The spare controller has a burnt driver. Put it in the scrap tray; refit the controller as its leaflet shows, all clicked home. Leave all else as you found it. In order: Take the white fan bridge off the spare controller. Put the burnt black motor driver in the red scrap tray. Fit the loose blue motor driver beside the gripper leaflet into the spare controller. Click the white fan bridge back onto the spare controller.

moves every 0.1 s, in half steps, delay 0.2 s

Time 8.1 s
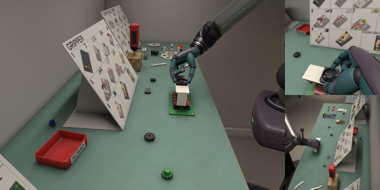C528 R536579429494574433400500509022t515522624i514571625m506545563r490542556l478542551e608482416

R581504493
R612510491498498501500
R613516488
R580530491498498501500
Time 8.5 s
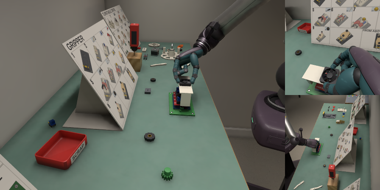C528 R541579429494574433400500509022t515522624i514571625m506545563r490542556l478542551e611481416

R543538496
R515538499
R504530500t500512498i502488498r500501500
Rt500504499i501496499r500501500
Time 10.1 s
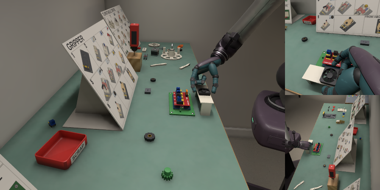C528 R556587427494574433400499508034t515513624i515581625m506543574r490540565l478540557e611481417

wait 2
R485474505t500512500i500488500l501499501
R465454511503502501500
R430462517506504504500t500511500i500488500
R406490523507506505500t500501499i500497499
R400512524507506505500t500506498i501492498m500500498r500500499l500501498e423514512
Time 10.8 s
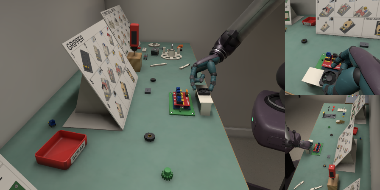C528 R554584428494574433400499508023t515521625i515573626m506543574r490540566l479539560e614481416

R414518521504506504500t500503500i500497500m499500500r500500501l500501500
R448512513t500502501m500500501
Rt500498501i500503501m500500501r500500501l500500501
R496500502t501505499i501494499r500500499l500500499
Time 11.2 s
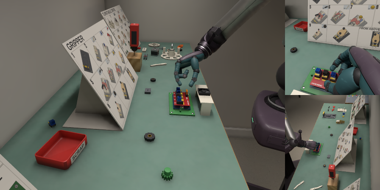C528 R538584432490576436401497511012t515527623i515565624m506543573r490540565l479539559e605482417

Rt500501500i500499500r500500499l500499500
Rt500501500
R501500497
R501508484
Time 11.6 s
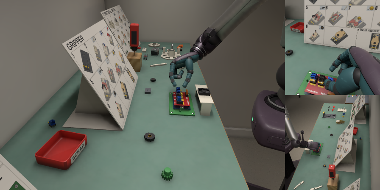C528 R535585432489577437401496512009t515529624i516563625m506543574r490540566l478539559e602483417

R497516468
R497524463
R498526470
R501522484
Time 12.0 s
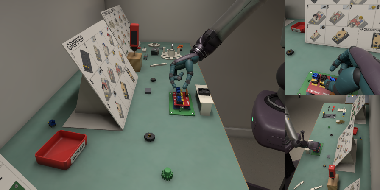C528 R534586430489576436401496512011t515528624i515565625m506543574r490540566l478539560e602483417

R501516493
R502510499
hold
hold
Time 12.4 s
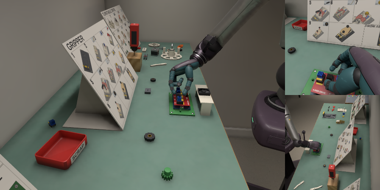C528 R534590426489577437401496512011t515528624i515565625m506543574r490540566l478539560e600484417

Rt500504500i500496500
hold
Rt500504500i500495500
Rt500504500i501495500
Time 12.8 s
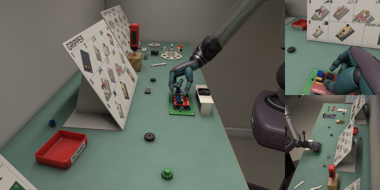C528 R534591426489576437401496512011t515528624i515565625m506543574r490540566l478539560e599484417

Rt500504500i501495500
Rt500504500i501495500
Rt500502499i500497499
Rt500507498i501492497m500500498r500500499l501501499
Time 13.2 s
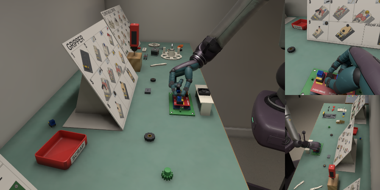C528 R534591426489576437401496512003t515533624i516559626m506543574r490540566l478539560e599484417

Rt501513495i502486494m500500497r500500497l501500497
Rt501515495i502485494m500500497
Rt501510497i502490497m500500497r500500497l501500497
Rt500506498i501494498m500500497r500500497l501501497
Rm500500497
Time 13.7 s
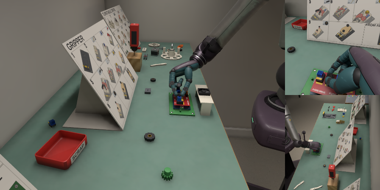C528 R534591426489577437401496512001t515534624i516557625m506544571r490540563l479539557e599484417

R502496499m500500497r500500497l500500498
R502494499m500500497l500500498
R502490499
R503488501t501507498i501493498m500500497r500501498l500501499
R503478501t501506498i501494498m500501498l500501499
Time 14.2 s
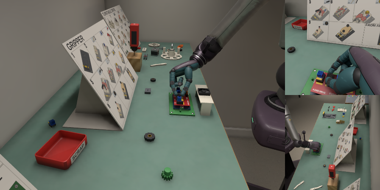C528 R534591426489577437401496512002t515534624i516558625m506544567r490540559l479540553e599484417

R503468501
R503448501r499502499l500501499
R503440501
R503452501
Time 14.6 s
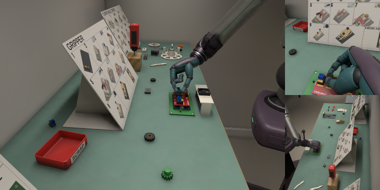C528 R534586426489576437401496512003t515534624i516557625m506545565r490541558l479541552e603483416

R503474501
hold
hold
hold
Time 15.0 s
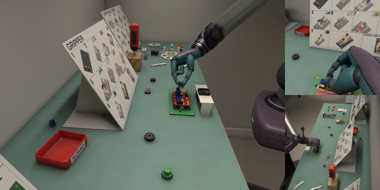C528 R534579426489577437401496512003t515534624i516557625m506545565r490542557l478541552e611481414

B500503501
B500512504
B499525509
B498538514
B498548518
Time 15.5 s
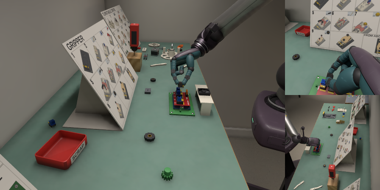C528 R533579425489576436401496512003t515534624i516557625m506545565r490542557l478541552e610481413

B498556521
B497562523
B496564523
B496564523
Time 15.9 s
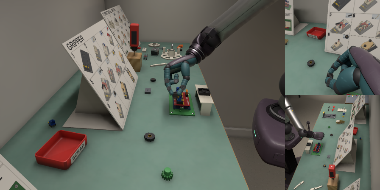C528 R525579401492576436400496507003t515534624i516557625m506545565r490542557l478541552e603481393

B497560522
B498554520
Rt502507499 B498545517
B499534513
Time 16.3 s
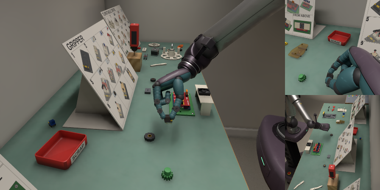C528 R516579368497577436400496500003t515534624i516557625m506545565r490542557l478541552e594481366

B499521508
B500509503
hold
hold
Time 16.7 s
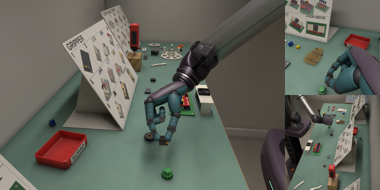C528 R511579348499577436400496496003t516534624i516557625m506545565r490542557l478541552e589481350

hold
hold
hold
hold
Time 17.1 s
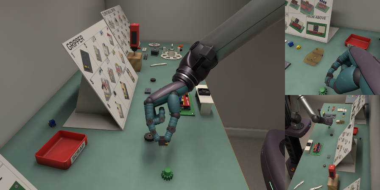C528 R511579349499576436400496496003t516534624i516558625m506545565r490542557l478541552e589481349

hold
R478500505501510502500
R454502510503520505500
R430502513505530506500
R422504515505534506500t500507498
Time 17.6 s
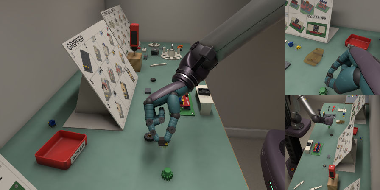C528 R510579349498577436400495497003t516534624i516558625m506545565r490542557l478541552e589481349

R420502516505536506500t500509497i501492497m500500499
R420502516504538504500t501511497i502490497r500501499
R421500517504538504500t501512496i502489496
R423500516504536504500t501513496i502487496m500500499l500500499
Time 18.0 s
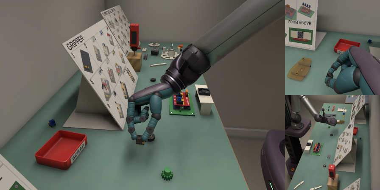C528 R497580351484578440402492515002t516534624i516558625m506545564r490542557l478541552e585482348

R426500517504536503500t502514495i502486495
R428500516503536501500
R431498515502536499500
R433500514502536499500
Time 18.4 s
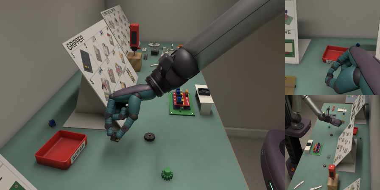C528 R483580354470579446407490536002t515535624i516557625m507545563r490543556l478541551e581483347

R436500515501538497500
R437502514500538496500
R441502512498538496500
R443504511498538496500
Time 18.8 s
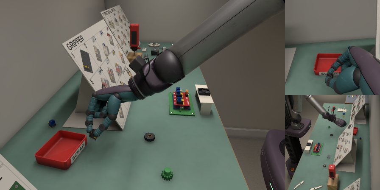C528 R470581357461580455417490555002t515535624i516557625m507545563r490543556l478541551e575485344

R447506511497538495500t501510497i501490497r500500499
R451508509496536493500t501508497i501492497
R455510509496536493500t501506498i501494498
R456512506497536495500r500500501
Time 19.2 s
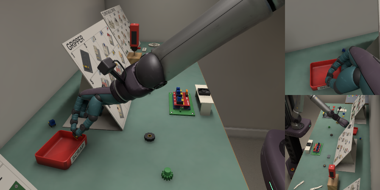C528 R459582359454581463431493572002t515534624i516557625m507545563r490543556l478541551e569487339

R460516505497538495500m500500501l501500501
R464516505497538495500
R471516505498532496500e465528471
R478512505498526496500e470524481
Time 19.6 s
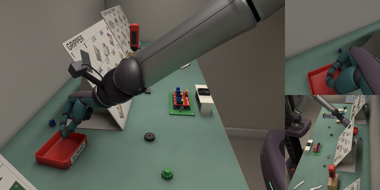C528 R451584360450582472448498586003t515534624i516557625m507545563r490543556l478541551e562492333

R487508502499516498500e481516489
R494502501
hold
hold
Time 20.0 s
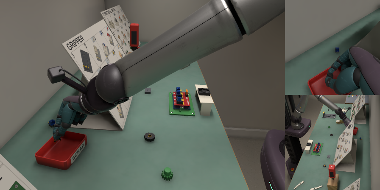C528 R446587361448583480463500593003t515534624i516558625m507545564r490543557l478541552e557496329

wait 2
R503516501
R502534504
R501542502
R501538502
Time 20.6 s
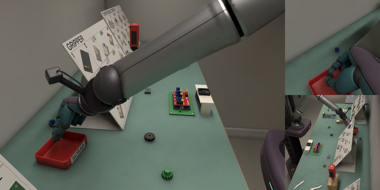C528 R446588361448583480464500593003t515534624i516558625m507545564r490543557l478541552e556497329

R503526501
R504520503t501505499i501496499
Rt500502500i500499500
Rt500499500i500501500
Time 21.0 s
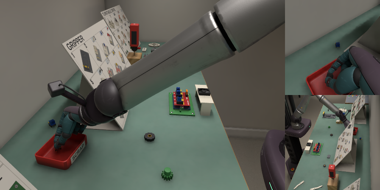C528 R446595361448583480464500593003t515534624i516558625m507545564r490543557l478541552e552501325

Rt500497500i499503500
Rt500495500i499505500
Rt500493500i499508500m500500502r500499502l500499502
Rt500496500i500506500m500497505r500497504l500498506
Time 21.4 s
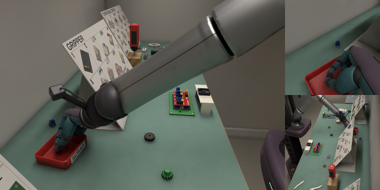C528 R446596361448583480464500593005t515532624i516559626m507545564r490543557l478541552e552501324

Ri500503500m500499504r500499503
Rr500497504l500499503
Rm500500502r500498503l501500502
Rm500500502r500498503
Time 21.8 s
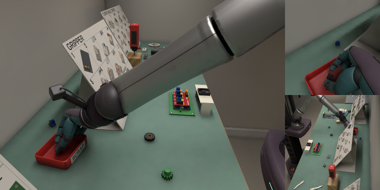C528 R446596361448583480464500593013t515527624i516566626m507543568r490541560l478539556e552501324

Rr500500502l501500502
Rm500500502
Rm500500502r500501501
R503494501m500500502r500501501l500500501
R501472502504498498500m500500502r500501501
R497450504506496495500m499500502r500500501
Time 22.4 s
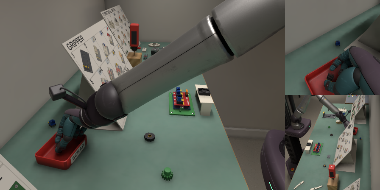C528 R446596361448583480464500593013t515527624i515567626m507543571r490539564l479539559e552501324

R488446508512490489500m499500502r500500501
R480456514517488485500
R473470522520486481500
R467478528520486478500
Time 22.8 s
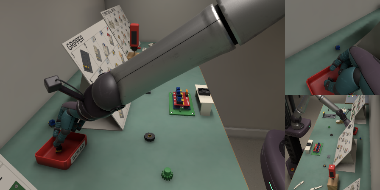C528 R445590362451585482462498592013t515527624i515566626m506543573r490540566l479539560e554498329

R466484535522486478500
R468488539522486478500
R470492542521486476500
R471496544521486476500
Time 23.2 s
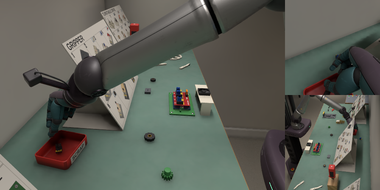C528 R440586366463592489454492588013t515527624i515567626m506543574r490540566l479539560e551499337

R474502547520486474500
R477508547520486472500
R481512550517486471500
R483514551516486470500
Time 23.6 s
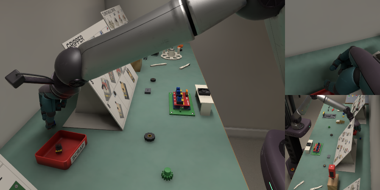C528 R435586374478598499445488582013t515527624i515567626m506543574r490540566l479539560e545503343

R486516552516486470500
R489516550514486470500
R493516544512486474500
R497512538510488479500
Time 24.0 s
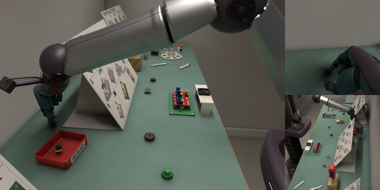C528 R432589383496600508436491576013t515527624i515567626m506543574r490540566l479539560e538510349

R497508521
hold
R502500504
R503498501500500500500
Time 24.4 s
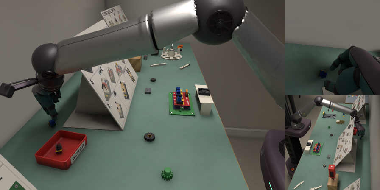C528 R431591390508599515430495571013t515527624i515567626m506543574r490540566l479539560e533515353

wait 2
R497512504
R494524505
R494530505
R498526501
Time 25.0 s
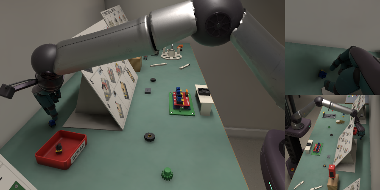C528 R431592390509598515429495571013t515527624i515567626m506543574r490540566l479539560e533516353

hold
hold
R503500501
Rt500504500i500494500
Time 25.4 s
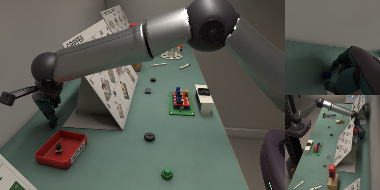C528 R430596390509598515430495571013t515527624i515567626m506543574r490540566l479539560e531518353

hold
Rt499504500i500493499
Rt500504500i501493499
hold
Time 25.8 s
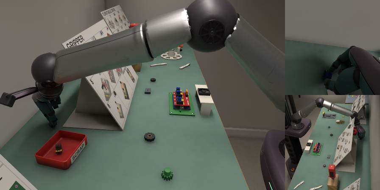C528 R430597390509598515430495571007t515530624i516562626m506543574r490540566l479539560e531519353

Rt500504500i500496500
Rt500503499i500498499
Rt501508497i501492497m500500498r500501498l500500498
Rt501514495i502487494m501500497r500500497l501500497
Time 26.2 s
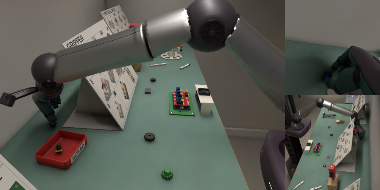C528 R430597390509598515430495571003t515532625i516558626m506543574r490540566l479539560e531519353

Ri502486494
Rt501514496m500500497r500500497l501501497
R504494503m500500497r500500497
R504490503i502487495m500500497l500500498
